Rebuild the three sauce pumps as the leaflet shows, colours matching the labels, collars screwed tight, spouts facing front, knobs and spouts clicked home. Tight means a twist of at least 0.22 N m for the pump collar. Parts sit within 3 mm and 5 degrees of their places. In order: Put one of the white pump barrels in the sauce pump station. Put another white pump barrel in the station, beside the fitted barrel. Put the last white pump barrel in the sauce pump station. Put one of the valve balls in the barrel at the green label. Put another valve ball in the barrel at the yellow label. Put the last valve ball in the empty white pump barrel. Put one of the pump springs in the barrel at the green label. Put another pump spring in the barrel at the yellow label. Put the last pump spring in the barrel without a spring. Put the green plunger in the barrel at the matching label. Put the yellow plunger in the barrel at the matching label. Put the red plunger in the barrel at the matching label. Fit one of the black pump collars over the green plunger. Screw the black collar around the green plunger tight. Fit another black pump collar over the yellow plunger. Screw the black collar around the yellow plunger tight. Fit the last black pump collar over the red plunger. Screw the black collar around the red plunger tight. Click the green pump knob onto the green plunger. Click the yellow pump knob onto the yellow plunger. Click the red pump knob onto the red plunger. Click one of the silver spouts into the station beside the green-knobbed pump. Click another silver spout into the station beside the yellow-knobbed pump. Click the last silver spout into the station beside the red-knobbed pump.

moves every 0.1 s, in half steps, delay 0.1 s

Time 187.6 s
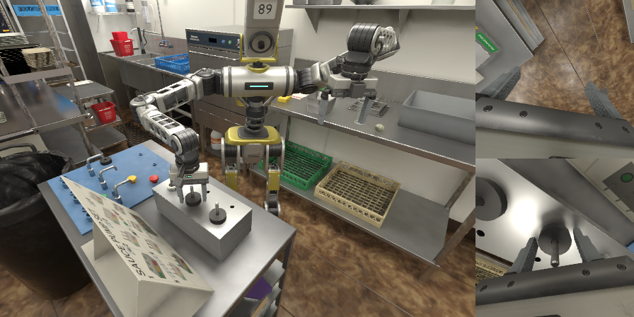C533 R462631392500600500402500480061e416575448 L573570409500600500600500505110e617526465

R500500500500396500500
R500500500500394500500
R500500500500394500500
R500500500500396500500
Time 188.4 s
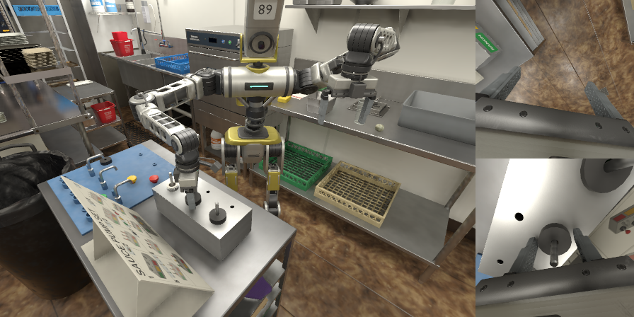C533 R462631392500600500518500402061e416573448 L573570409500600500600500505110e617526465

R500500500500396500500
R500500500500396500500
R500500500500394500500
R500500500500394500500
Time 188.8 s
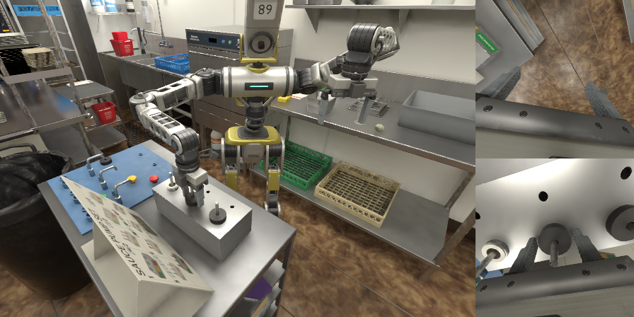C533 R462631392500600500582500442061e416573448 L573570409500600500600500505110e617526465

R500500500500396500500
R500500500500396500500
R500500500500402500500
R500500500500438500500
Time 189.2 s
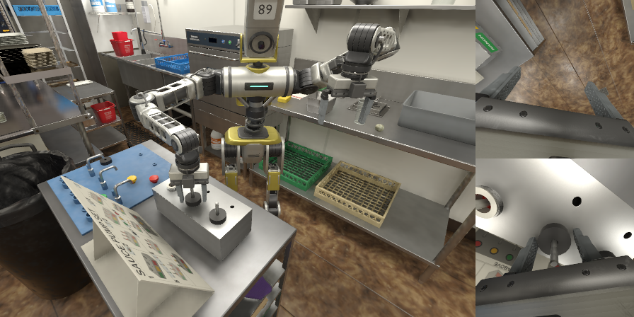C533 R462631392500600500599500515061e416573448 L573570409500600500600500505110e617526465

hold
R500500498500496500500
hold
R500500500
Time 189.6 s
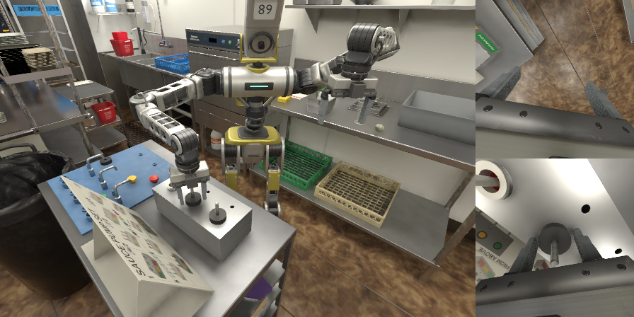C533 R462631392500600500594500534061e416573448 L573570409500600500600500505110e617526465

R500500502500504500484
R500500500500520500500
R500500500500542500500
R500500500500572500500
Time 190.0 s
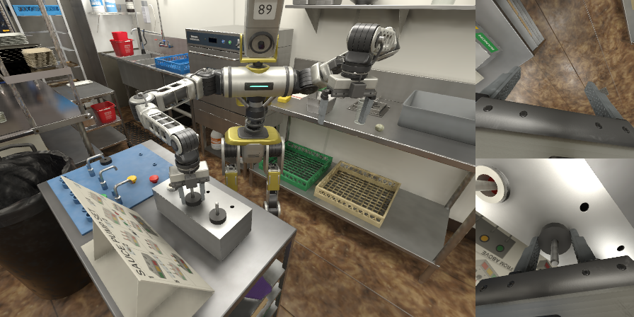C533 R462631392500600500597500524051e416573448 L573570409500600500600500505110e617526465

R500500500500596500500e500498500
R500500500500606500500
R500500500500608500500
R500500500500610500500
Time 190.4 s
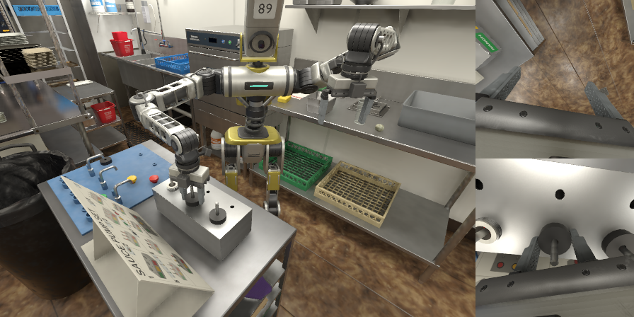C533 R462631392500600500590500456051e416573448 L573570409500600500600500505110e617525465

R500500500500610500500
R500500500500610500500
R500500500500610500500
R500500500500610500500e502496498
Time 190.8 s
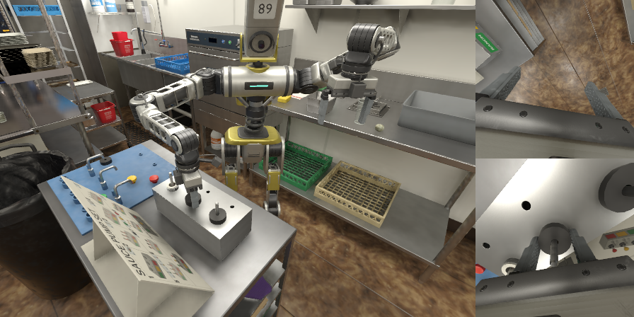C533 R462631392500600500530500405051e416574448 L573570409500600500600500505110e617526465

R500500500500610500500
R500500500500610500500
R500500500500608500500
R500500500500608498500
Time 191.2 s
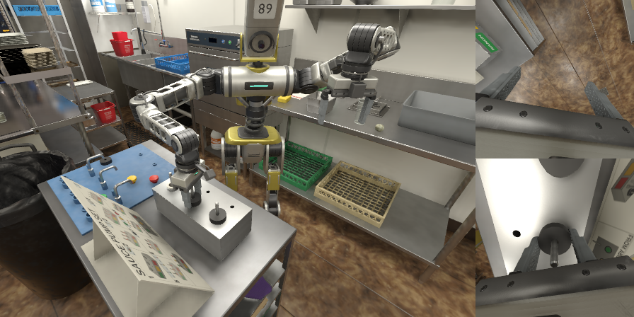C533 R462631392500600500452500412051e416574448 L573570409500600500600500505110e617526465

R500500500500610498500
R500500500500610500500
R500500500502610500500
R500500500502610500500
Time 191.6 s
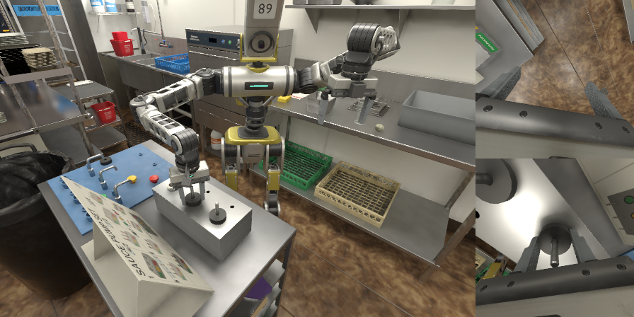C533 R462631392500600500404500474051e416575448 L573570409500600500600500505110e617526465

R500500500500610500500e502498498
R500500500500610500500
R500500500500602500500
R500500500500564500500
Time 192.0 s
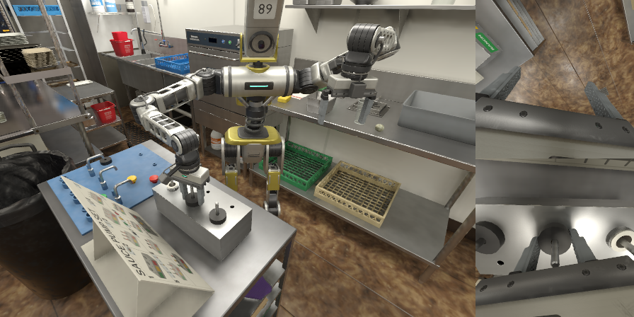C533 R462631392500600500414500551051e416576448 L573570409500600500600500505110e617526465

R500500500500524500500
hold
hold
R500500500500520500500
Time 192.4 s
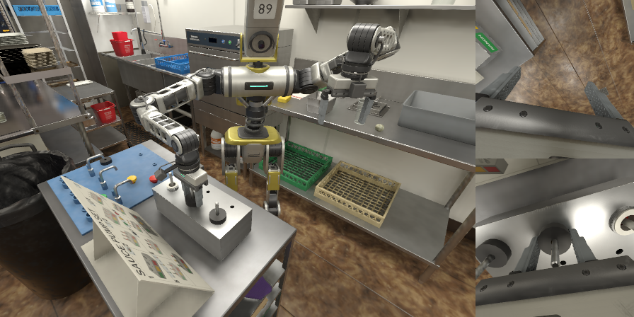C533 R462631392500600500426500567051e416576448 L573570409500600500600500505110e617526465

R500500500500542500500
R500500500500552500500
R500500500500552500500
R500500500500552500500
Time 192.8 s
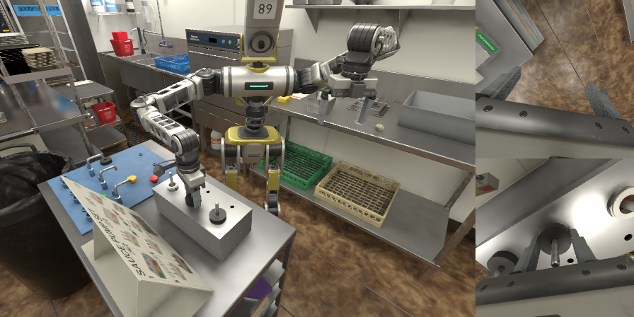C533 R462631392500600500448500585051e416577448 L573570409500600500600500505110e617526465

R500500500500550500500
R500500500500494500500
hold
hold
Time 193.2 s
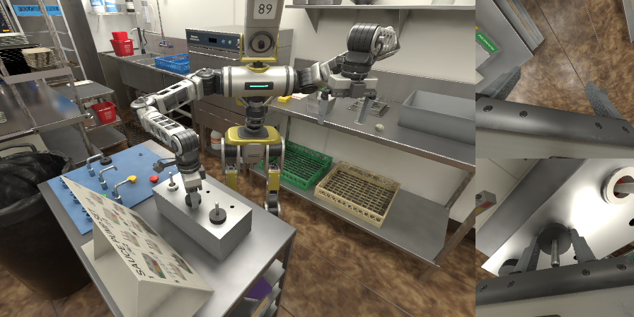C533 R462631392500600500460500591051e416577448 L573570409500600500600500505110e617526465

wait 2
R500500500500510500500
R500500500500522500500
R500500500500520500500
R500500500500512500500
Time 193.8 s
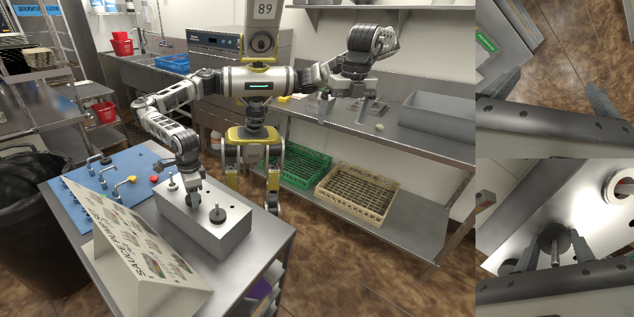C533 R462631392500600500464500593051e416577448 L573570409500600500600500505110e617526465

hold
hold
R500500500500504500519
hold
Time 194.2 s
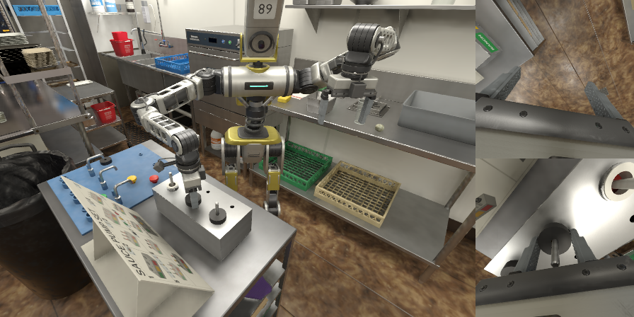C533 R462631392500600500468500595051e416577448 L573570409500600500600500505110e617526465

hold
hold
R500496500
R498474500
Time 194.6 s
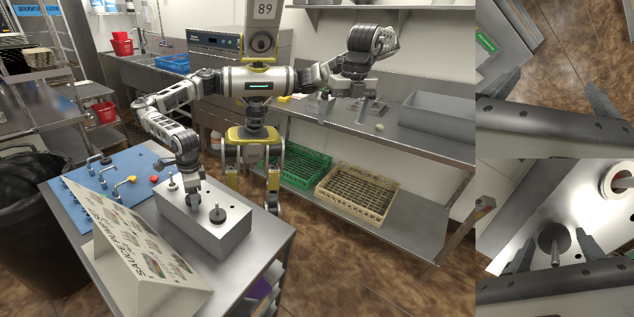C533 R462631392500600500469500595070e416577448 L573570409500600500600500505110e617526465

R496446503500498500500
R491420508500496500500
R479410518500492500500
R451434537500482500500
